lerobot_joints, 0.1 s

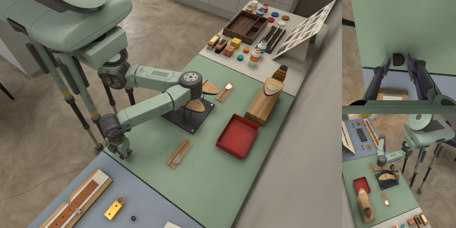R joints -21 98 83 138 79 89 147, 436 -240 828, 0 1 -100, 100 9 0, 43. Torso joints 606. Base. Camera 856 -452 1732, -34 47 -82, 82 58 0
{"j1.pos": -20.7, "j2.pos": 97.8, "j3.pos": 83.4, "j4.pos": 137.8, "j5.pos": 79.5, "j6.pos": 89.0, "j7.pos": 147.2, "grip.pos": 36, "t1.pos": 605.5, "forward.pos": 0.0, "left.pos": 0.0, "turn_left.pos": 0.0}

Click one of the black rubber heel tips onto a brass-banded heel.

{"j1.pos": -20.9, "j2.pos": 97.4, "j3.pos": 84.6, "j4.pos": 138.3, "j5.pos": 81.1, "j6.pos": 88.2, "j7.pos": 146.9, "grip.pos": 18, "t1.pos": 605.6, "forward.pos": -0.1, "left.pos": 0.0, "turn_left.pos": 0.0}
